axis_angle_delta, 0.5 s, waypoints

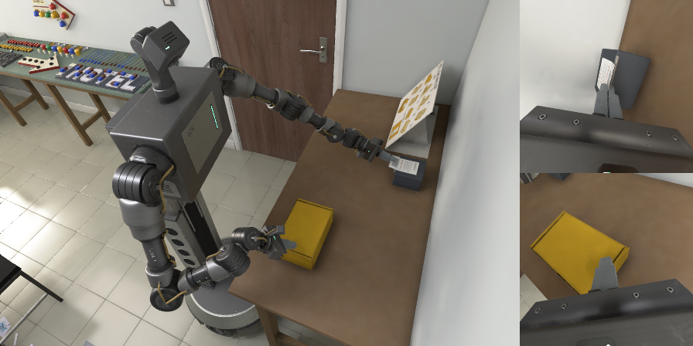R 424 -112 916, 57 44 -70, 61 -80 0, 0. L 737 426 864, 93 -26 -26, -25 4 -97, 0. Base. Camera 623 -676 1944, -30 62 -73, 94 30 -13

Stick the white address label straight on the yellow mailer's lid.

right position: 0.0 0.0 0.0
left position: -5.7 -2.1 6.7; rotation: 0.18 0.90 -0.39 0.3; gripper: 0.0
base: 0.0 0.0 0.0
